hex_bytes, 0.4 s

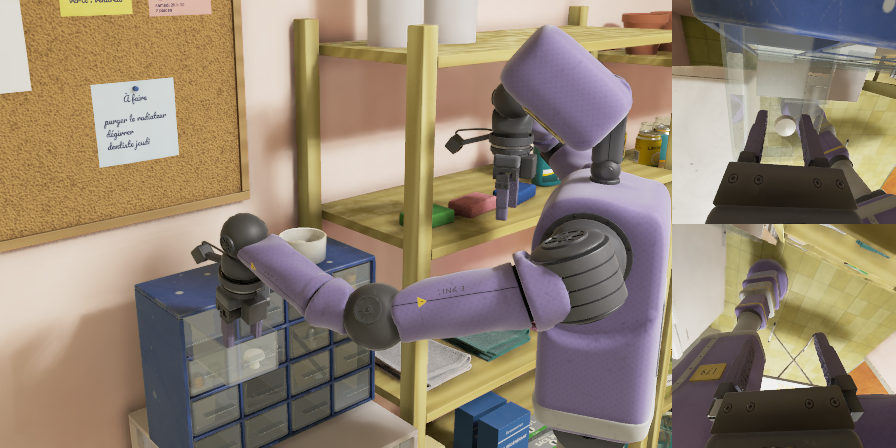R 280 358 1179, 0 100 0, 41 0 91, 68. L -144 500 1001, -9 96 26, 79 -9 60, 36. Camera 779, 0 31 95, 100 1 0

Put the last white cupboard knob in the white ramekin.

80080080080080080000074180C90D800800800771
